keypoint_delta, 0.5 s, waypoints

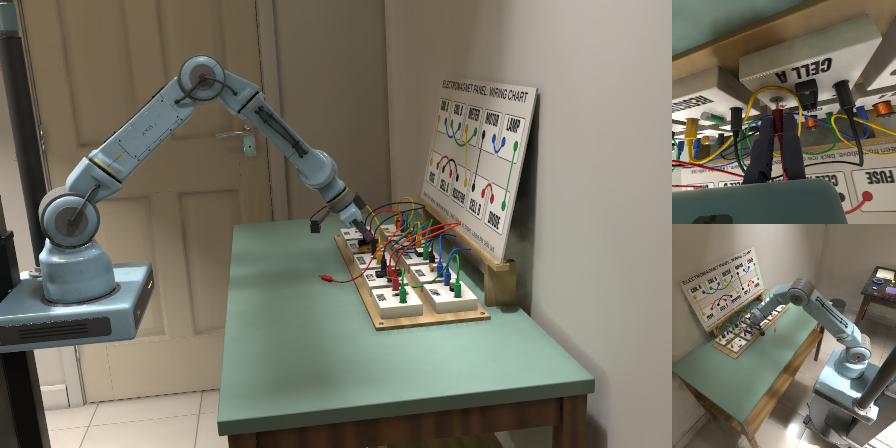R 50 435 1566, 56 83 3, -4 0 100, 11. Base. Camera 1304, -1 25 97, 100 6 0

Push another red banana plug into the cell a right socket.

R500507500500499511500499490
